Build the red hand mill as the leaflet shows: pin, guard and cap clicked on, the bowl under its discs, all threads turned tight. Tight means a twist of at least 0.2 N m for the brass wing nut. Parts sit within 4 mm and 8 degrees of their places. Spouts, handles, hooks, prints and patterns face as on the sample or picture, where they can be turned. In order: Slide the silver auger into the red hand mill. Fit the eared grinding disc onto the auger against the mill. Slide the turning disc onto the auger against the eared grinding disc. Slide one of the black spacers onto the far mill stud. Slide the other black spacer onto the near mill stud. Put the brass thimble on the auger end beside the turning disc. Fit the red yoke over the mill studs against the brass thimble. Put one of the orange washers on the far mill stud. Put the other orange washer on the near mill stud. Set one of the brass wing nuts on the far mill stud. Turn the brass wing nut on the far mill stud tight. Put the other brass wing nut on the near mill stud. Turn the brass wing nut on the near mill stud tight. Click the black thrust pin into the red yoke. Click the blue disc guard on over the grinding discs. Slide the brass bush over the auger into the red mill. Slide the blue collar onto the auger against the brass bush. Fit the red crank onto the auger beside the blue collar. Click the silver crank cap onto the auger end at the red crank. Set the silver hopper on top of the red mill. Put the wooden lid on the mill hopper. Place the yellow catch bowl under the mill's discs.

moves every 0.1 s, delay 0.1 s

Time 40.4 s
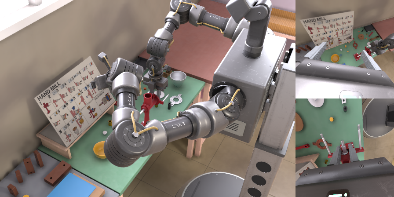C541 R509770562500600500586500448024e538676610 L460698503469566569591500541110e485665395

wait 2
R499489499500500500540
R499477499500500500540
R500469500500499500540e506474502
R503468503500498500540e509466501
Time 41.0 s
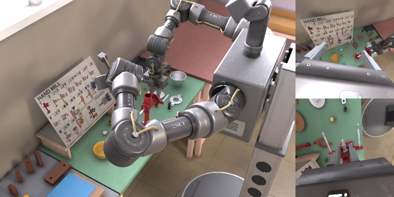C541 R509766562500600500586500448032e539672610 L459699503469566569591500541110e485665395

R508477509501496500538e511471506
R514491515501493500500e511486511
R521503523502489499500
R526512529503485499500
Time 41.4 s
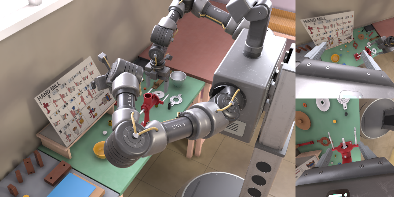C541 R512757565500600500589500454085e543662612 L460699503469565569591500541110e485665395

R529518531504483499500
R530522531504482499500
R528524530503482499500
R525525528503482499500
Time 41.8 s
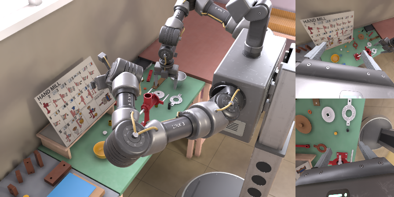C541 R524764578500600506597501476085e548665622 L460699503469566569591500541110e485665395

R523526525503481500500
R521527523503481500500
R519526521502483499500
R517526520502485499500
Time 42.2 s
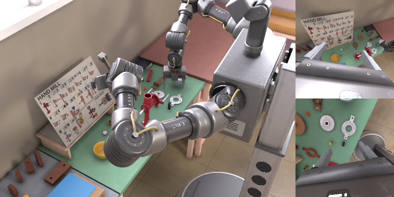C541 R534775589499600509600501504085e553673630 L460699503469566569591500541110e485665395

R513527517502488500500
R509528513501491500500
R505524508501495500500
R502518504
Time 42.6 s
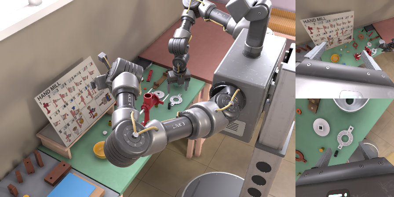C541 R540788597498599511597500523085e558685636 L460699503469566569591500541110e485665395

R500509501
hold
hold
hold
hold
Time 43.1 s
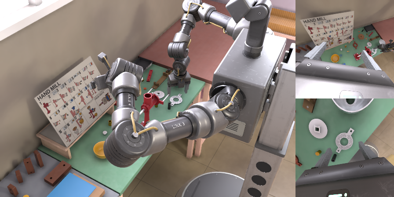C541 R540791597497599512597500524085e558687636 L460699503469566569591500541110e485665395

R499509500
R498517501
R498521502
R498519502
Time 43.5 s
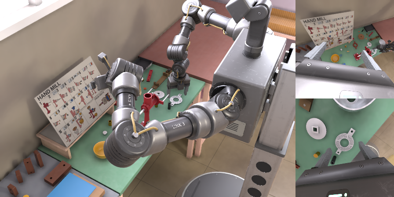C541 R540796598498599512597500524085e558690636 L460699503469566569591500541110e485665395

R499518502
R500515502e505516504
R500510501e506515504
R500507501e505512503
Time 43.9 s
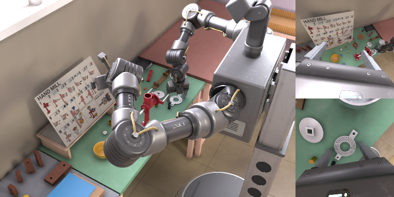C541 R539804598498599512597500524085e559699636 L460698503469566569591500541110e485665395

hold
hold
hold
hold
R500500500500500500470
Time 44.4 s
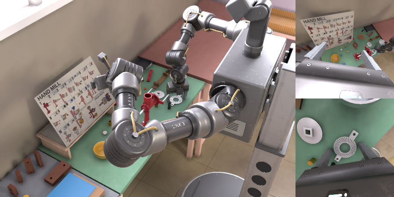C541 R539804599497599512597500524085e560700637 L460699503469566569591500541110e485665395

hold
hold
hold
hold
hold
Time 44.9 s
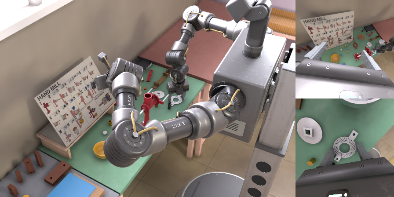C541 R539805599497599512597500524066e560700637 L460699503469566569591500541110e485665395

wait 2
R501489499
R501477497
R500469496498501500500
R501467495496503499500
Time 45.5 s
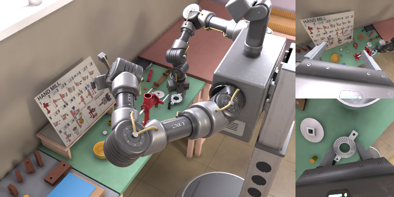C541 R539800598497599512597500524066e560697637 L460699503469566569591500541110e485665395

R500473495494505499500
R499483495492506498500
R497490495489508497500
R496494495486510496500
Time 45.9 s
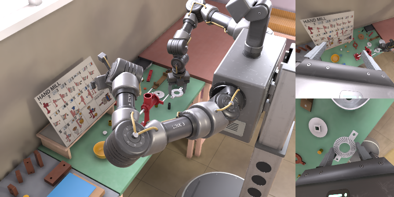C541 R539789596499600503598500518066e563689641 L460699503469566569591500541110e485665395

R496495495485510496500
R496495494485510497500
R496494494485511497500
R496493494485511497500e517503511
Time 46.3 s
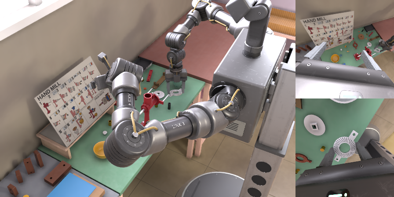C541 R538787594504598482600497503066e572691646 L460699503469566569591500541110e485665395

R496493495485511496500 Le501498500
R495493495485511496500
R495493495485511497500
R496494495485511497500
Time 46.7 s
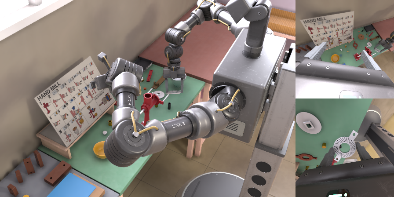C541 R536784591504592460599490488066e579693650 L460698503469565569591500541110e486665395

R495493495485511496500
R494492495485511496500
R495493495485510496500
R494493495485511497500
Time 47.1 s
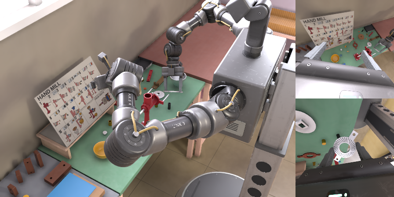C541 R534782589501580441595481475066e585698653 L460698503469566569591500541110e486665395

R494493496485511497500
R495492496485511497500
R495492496485511496500
R494492496485511496500
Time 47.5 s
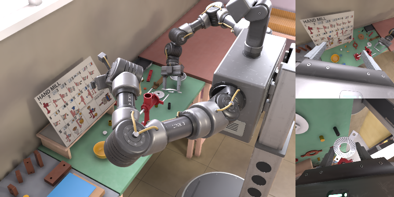C541 R531778587492563423588468465066e593705654 L460699503469566569591500541110e486665395

R493491496485511496500
R494491496485511497500
R494492497485511497500
R494492498485511496500
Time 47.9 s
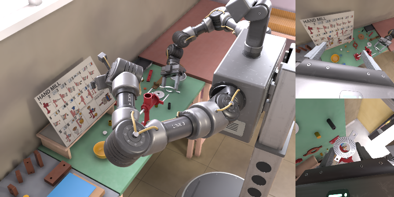C541 R528775585484548414581457460066e598711655 L460699503469566569591500541110e486665395

R493492498485510496500
R493492497485511497500
R493492497485511497500
R494491498485511497500
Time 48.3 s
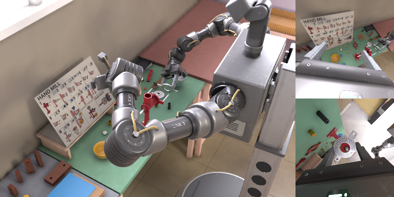C541 R525772584471530409571443459066e605719654 L460699503469566569591500541110e486665395

R494492498486509497500
R494494496488508497500
R491495491491506498500
R489496485494505499500
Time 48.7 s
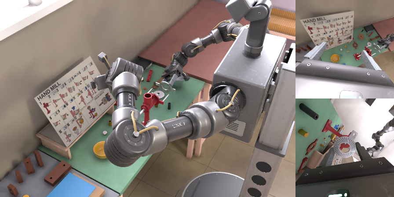C541 R522769583459512410562431462066e611728651 L460699503469566569591500541110e486665395

R489498483
R492499486499501500500e491504497
R496499493
hold
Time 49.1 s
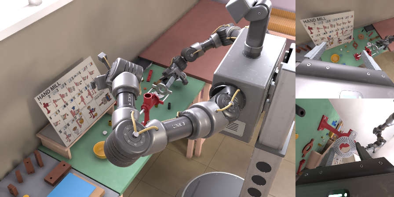C541 R518768577456509411560429463066e609731649 L460699503469566569591500541110e486665395

hold
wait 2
R500500499
R499500498
R499500498
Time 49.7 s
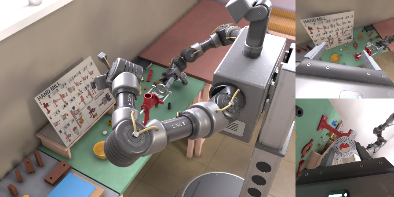C541 R518768577456509411560429463066e608730649 L460699503469566569591500541110e486665395

R498500498
R498500497
R498500497
R499500497
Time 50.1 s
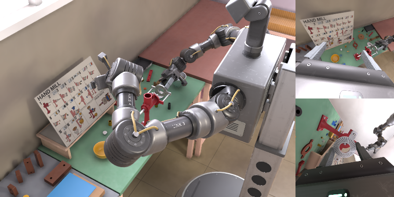C541 R517769576456509411560429463066e607731649 L460699503469566569591500541110e486665395

R498499496
R498499496
R498500496
R498500496
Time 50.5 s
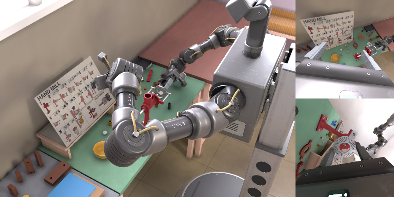C541 R516769574456509411560429463066e606732649 L460699503469566569591500541110e486665395

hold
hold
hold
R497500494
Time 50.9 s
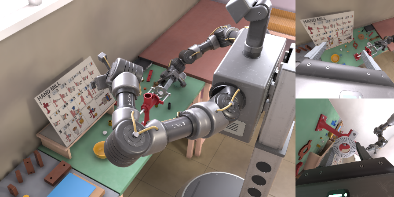C541 R515769573456508411560429463066e606732648 L460699503469566569591500541110e486665395

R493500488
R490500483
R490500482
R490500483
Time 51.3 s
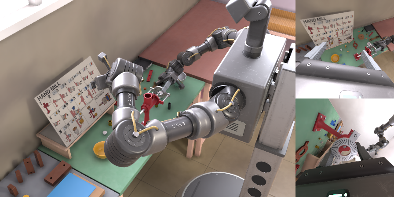C541 R512769567456509411560429463066e601735646 L460699503469566569591500541110e486665395

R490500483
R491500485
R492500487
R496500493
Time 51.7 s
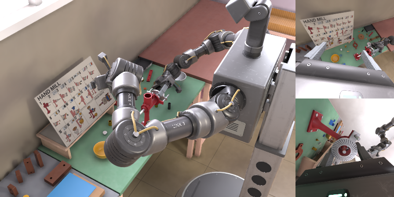C541 R508769561456508411560429463066e598737644 L460699503469566569591500541110e486665395

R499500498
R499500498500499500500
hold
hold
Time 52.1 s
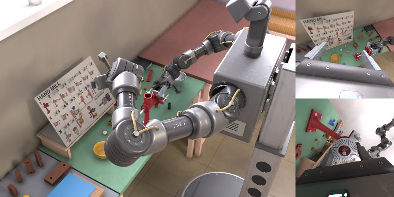C541 R508769560456509411561429463066e596737643 L460698503469566569591500541110e486665395

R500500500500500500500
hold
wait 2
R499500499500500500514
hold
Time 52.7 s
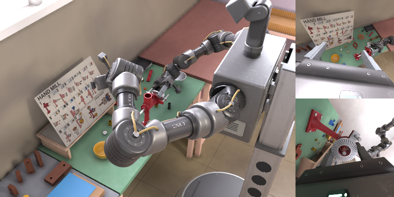C541 R508769560456509411561429463066e596737643 L460698503469566569591500541110e486665395

hold
hold
hold
hold
R506500509
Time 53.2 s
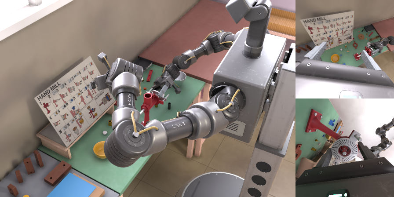C541 R507769560456509411561429463080e596737643 L460699503469566569591500541110e486665395

R512500519
R518499529
R520500533
R518501531502500498500
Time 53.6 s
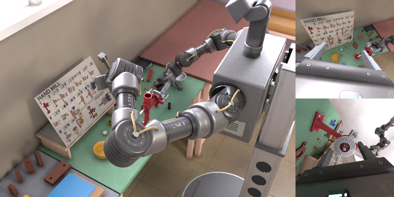C541 R512769567456509411560429463080e602735646 L460699503469566569591500541110e486665395

R513502526504501496500
R506503518506502495500
R501505512508503493500
R498506511511504491500
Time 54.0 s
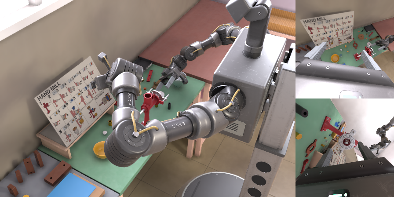C541 R518770578455516412556429458080e609729650 L460699503469566569591500541110e486665395

R497507512513504489500
R498507512514504488500e493480507
R498507512514505488500e492479507
R498507513514505488500
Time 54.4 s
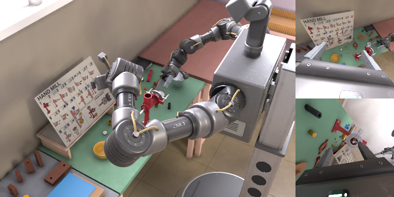C541 R517773584454541421540430440080e607720654 L460699503469566569591500541110e486665395

R498507513514504489500
R498507513514504489500
R499507513514505488500
R499506513514505488500
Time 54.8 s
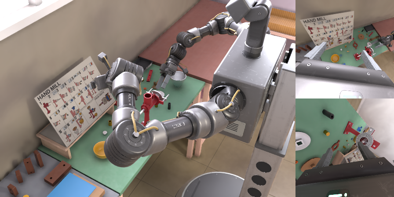C541 R516776589457560433527437427080e603715655 L460698503469566569591500541110e486665395

R499506513514505488500
R499506514514505488500
R499506514514505488500
R500505514514505488500
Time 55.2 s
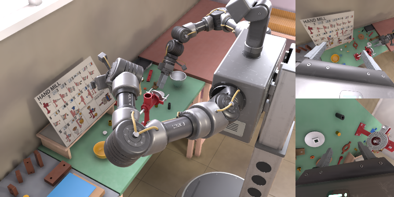C541 R516778595465579450510450414080e595709654 L460699503469566569591500541110e486665395

R500505514514504488500
R500505514514504488500
R500505514514505488500e468484488
R500504514514505489500
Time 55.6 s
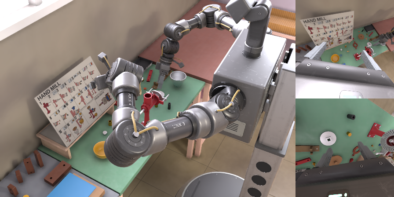C541 R516781601477593470497468405080e583704651 L460699503469566569591500541110e486665395

R500504514514504489500
R501504512513504489500e469486483
R500504511511504491500e472481484
R500509508509503493500e477486485
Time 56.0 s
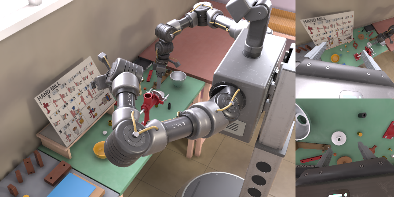C541 R516782607492599490487489402080e570698645 L460698503469566569591500541110e486665395

R501516506506502495500e481494487
R500518503503501497500e488501491
R500516502
R500508500
